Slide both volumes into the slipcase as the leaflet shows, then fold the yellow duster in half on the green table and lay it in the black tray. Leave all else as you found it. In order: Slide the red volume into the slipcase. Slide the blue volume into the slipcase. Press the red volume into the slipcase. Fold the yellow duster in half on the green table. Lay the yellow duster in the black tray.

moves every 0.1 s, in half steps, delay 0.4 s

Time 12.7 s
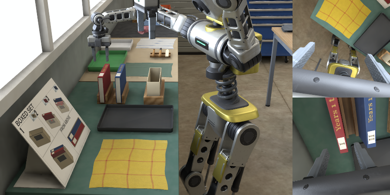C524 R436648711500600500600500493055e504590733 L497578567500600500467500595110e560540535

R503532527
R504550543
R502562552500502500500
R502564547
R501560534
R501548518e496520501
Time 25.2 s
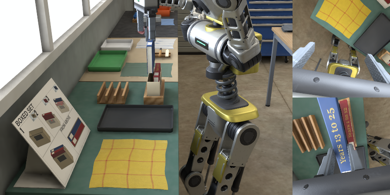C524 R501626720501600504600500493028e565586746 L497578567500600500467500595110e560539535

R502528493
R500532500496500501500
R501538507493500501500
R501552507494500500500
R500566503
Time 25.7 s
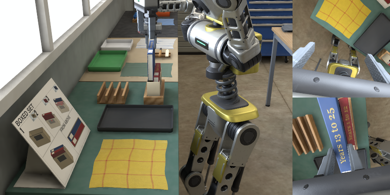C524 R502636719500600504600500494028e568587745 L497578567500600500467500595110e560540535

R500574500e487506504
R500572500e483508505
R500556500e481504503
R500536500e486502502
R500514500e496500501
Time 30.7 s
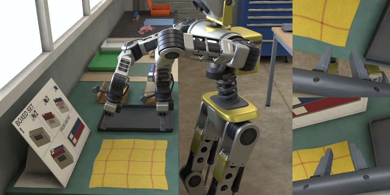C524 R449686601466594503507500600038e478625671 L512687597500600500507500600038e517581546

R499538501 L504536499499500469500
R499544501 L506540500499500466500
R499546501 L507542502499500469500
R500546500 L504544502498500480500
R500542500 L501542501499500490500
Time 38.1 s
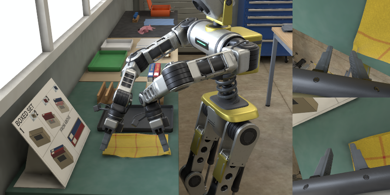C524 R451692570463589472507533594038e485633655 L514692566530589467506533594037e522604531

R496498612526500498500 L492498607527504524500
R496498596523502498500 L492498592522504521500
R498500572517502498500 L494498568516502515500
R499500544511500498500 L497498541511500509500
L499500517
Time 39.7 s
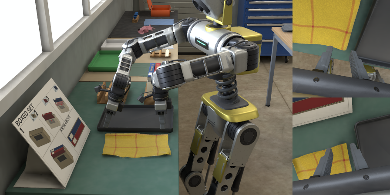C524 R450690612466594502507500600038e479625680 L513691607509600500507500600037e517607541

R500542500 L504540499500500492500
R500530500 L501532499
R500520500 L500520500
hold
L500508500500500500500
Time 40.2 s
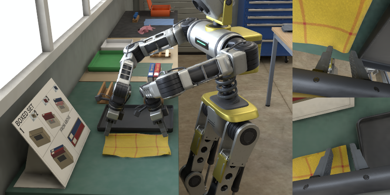C524 R450701612466594502505500600038e480629679 L515701607533594499505500600037e517617545

hold
hold
R500508500501500499462 L500508500503500500490
L500508500503500500490
L500508500501500499490
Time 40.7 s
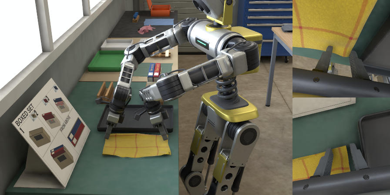C524 R450704612465594501505501600038e481631679 L515704607534594498505500600038e517620546

R498508507503500500500 L499508501500500500490
L499508501501500501490
R500508506 L500508500501500501490
L501508499500500500492
L500508497500500500495
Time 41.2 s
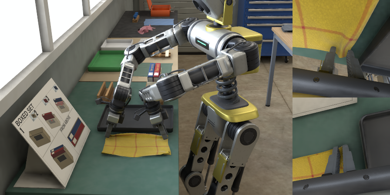C524 R450704611466594501505501600009e481631678 L515704607535594498505500600019e517620546

hold
hold
hold
hold
hold
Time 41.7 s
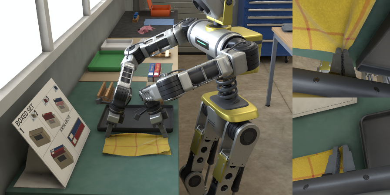C524 R450704611465594501504501600009e481631678 L515704607534594499505500600002e517620547

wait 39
R501486513 L499486501e496484501
R500460521e495486524 L497460508
R498430524501500499500 L495430521501498501500
R498414534 L496412531506498503500
R497406541501502499500 L494408538510500508500
R496410549504504499500 L494414546515500511500
R496418561 L495422559521500514500
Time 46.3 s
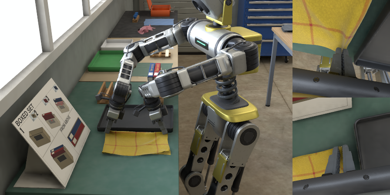C524 R450698614466594502504500600008e481630681 L515698609534594499505500600002e516617547

R497432571503502500500 L497432571523500517500
R499464585503502500500 L499464585523500517500
R502498593504502499500 L499498593521498514500e487506545
R502526588 L500526589518498511500
R504544578 L501544578518498511500
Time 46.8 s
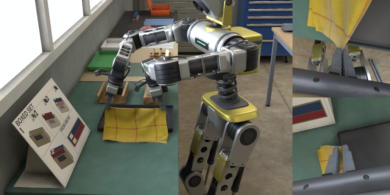C524 R449674628466594504506498600008e479618695 L514674622525596512505486599002e515606546

R504554567503500500500 L501556567517496509500
R503558557 L499560558512496508500
R501560551 L498562551511496509500
R501560548 L499560547511498509500
R504558545 L499560544511498506500
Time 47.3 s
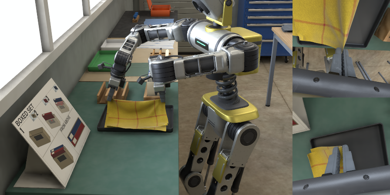C524 R450678651467594506507496600008e488615714 L514678645513595530506469595002e512609557

R504558545503502500500 L498558542511498506500
R501550537 L498548537508498506500
R502536526 L500536527507498505500
R501518516 L499520514
R501506504
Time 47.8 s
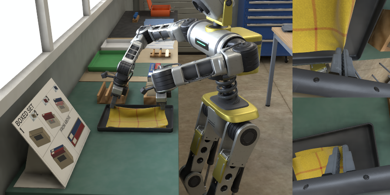C524 R451694664467594507507495600008e495618723 L514694659507592540506460591002e513621567

hold
R500500500
R500500500500500500527 L500500500500500500533
hold
hold
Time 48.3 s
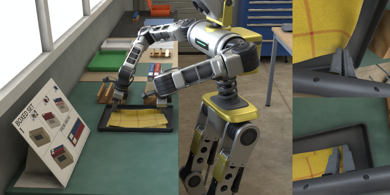C524 R452701669467594508508494600008e497620725 L514701664504590543506456590002e515627572

hold
R500496500 L500500497
R500478500 L500482500
R499456499497498500500 L501462501497498503500
R499436487 L502450485486500502500
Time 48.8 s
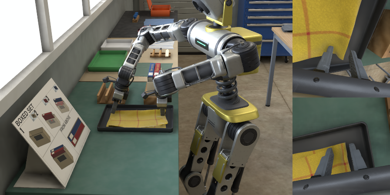C524 R452701669467594508508494600035e497620725 L514700664504590544506456590035e515626572

R500422476 L503450462474500502500
R499412469499500501500 L504458445469500501500
R497410464497500500500 L504468436466500501500
R499412463e479472484 L503482429463500501500
R499418463 L499492425466500501500
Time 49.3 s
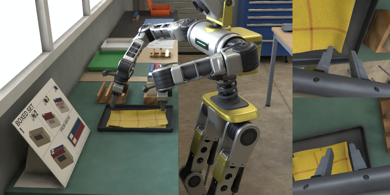C524 R452689667466594507507495600035e498617727 L514692661502593537506463593035e513621572

R498434472 L499500433473500500500
R498456480497500500500 L498504450482500501500
R499478490 L500502476490500501500
R500494497500500500500 L500502494
hold
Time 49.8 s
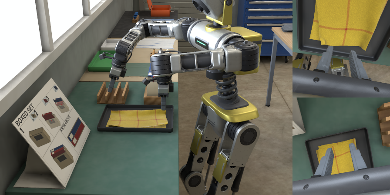C524 R451666658466594505507497600035e494610723 L515686643500600507507493600035e511608571

R499502501
L500500500
hold
hold
R500502500
hold
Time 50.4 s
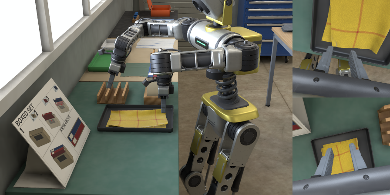C524 R451662656466594505507497600035e492608722 L514686638499600500507500600035e511606570

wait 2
L502520493499500499500
L503544486
L505560482e505538490
L505564482e509556483
L505554490e510552491
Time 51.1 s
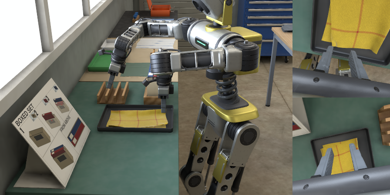C524 R451662656466594505507497600035e492609722 L514687638499600500507500600035e511606570

L500536497e507532499
L500518500
hold
hold
hold
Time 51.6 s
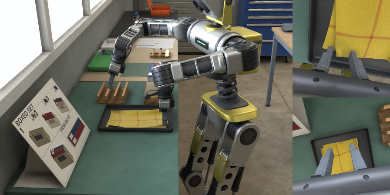C524 R451662656466594505507497600035e492608722 L515702634500600500507500600035e513617568

L500500500500500500465
hold
hold
hold
L499496496496502498500
L498486489489502499500e498496504
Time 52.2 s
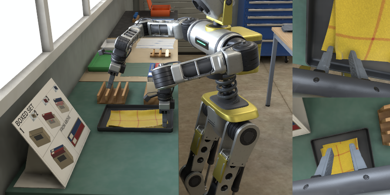C524 R451662656466594505507497600035e492608722 L515703634500600500507500600021e513619568

L495482480483500502500e500502506
L493490469477500502500e501504507
L493500466479500500500e501504510
L494508470482500501500e503508506
L495510480487500501500e503510503
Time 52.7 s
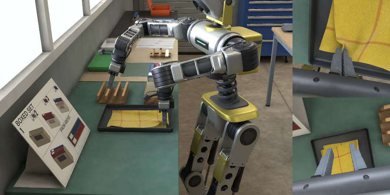C524 R451662656466594505507497600035e492609722 L515702633500600496508504600002e513618569

hold
hold
hold
L500500500500500500520
hold
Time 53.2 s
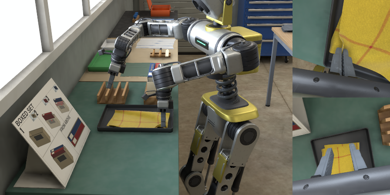C524 R451662656466594505507497600035e492608722 L513702626499598479507521598002e513620570

hold
hold
L500490500503500500500
L501472499508500500500
L501456504516498499500
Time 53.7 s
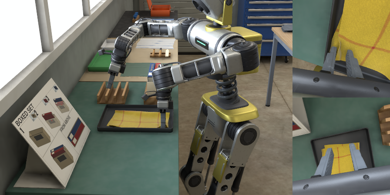C524 R451662656466594505507497600035e492608722 L513702625499598479508521597022e513620570

L499444520520498498500
L501440543520500498500
L503446565518500499500
L505458582513500499500
L503474589507500499500
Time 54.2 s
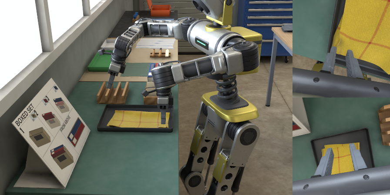C524 R451662656466594505507497600035e492608722 L513695626499599487507513599022e513617566

L503486581
L503494560501500501500e509524551
R500500500 L503498536e513542526
R500500500 Le508530509
L500500503
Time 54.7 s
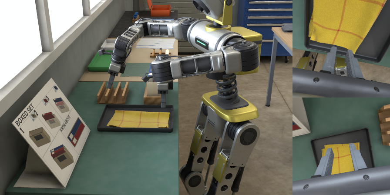C524 R451662656466594505507497600035e492608722 L515683646501600500507500600022e512614573

hold
hold
L499476493
L499450484
L500428479
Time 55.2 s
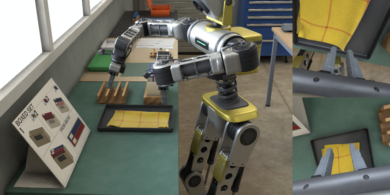C524 R451662656466594505507497600035e492609722 L515682653500600500507500600022e514620581

L498418474
L498428480
L498452486
L500476492
hold
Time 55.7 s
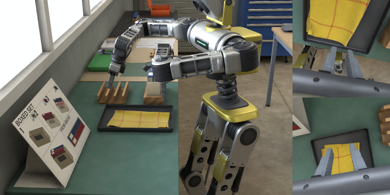C524 R451662656466594505507497600035e492609722 L515670649500600500507500600022e512615578

L500500500
hold
hold
hold
hold
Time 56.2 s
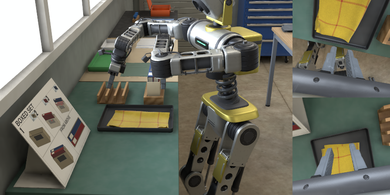C524 R451662656466594505507497600035e492609722 L515661646500600500507500600022e511609574

hold
hold
hold
hold
hold
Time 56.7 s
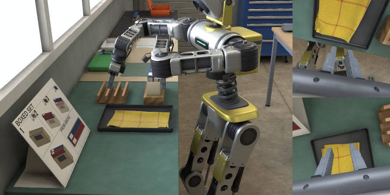C524 R451662656466594505507497600035e492609722 L515661646500600500507500600022e511609574

hold
hold
hold
hold
hold
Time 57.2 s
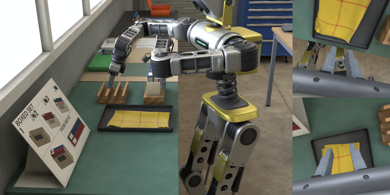C524 R451662656466594505507497600035e492609722 L515661646500600500507500600022e511609574

done
